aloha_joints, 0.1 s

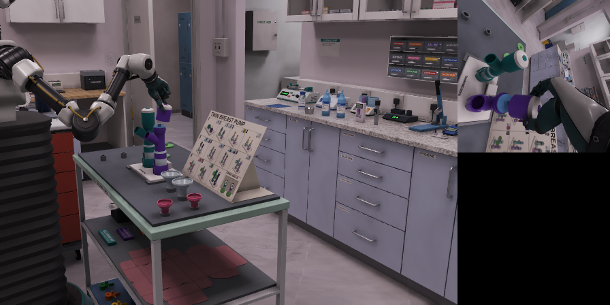R joints 29 40 115 53 -92 -36, 516 -351 308, 31 -26 -91, 64 77 0, 49, tips 14 14 125, 24 77 125, 7 79 125, -10 43 56, -22 42 51. Torso joints 428. Base. Camera -507 -1927 613, 64 73 -26, 75 -66 0
[0.498, 0.691, 2.003, 0.927, -1.614, -0.636, 0.52, 0.014, 0.014, 0.125, 0.024, 0.077, 0.125, 0.007, 0.079, 0.125, -0.010, 0.043, 0.056, -0.022, 0.042, 0.051, 0.428, 0.000, 0.000, 0.000]

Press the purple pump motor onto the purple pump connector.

[0.499, 0.691, 2.005, 0.927, -1.615, -0.634, 0.36, 0.019, 0.054, 0.113, 0.022, 0.057, 0.121, 0.007, 0.060, 0.119, -0.010, 0.043, 0.056, -0.021, 0.041, 0.052, 0.428, 0.000, 0.000, 0.000]
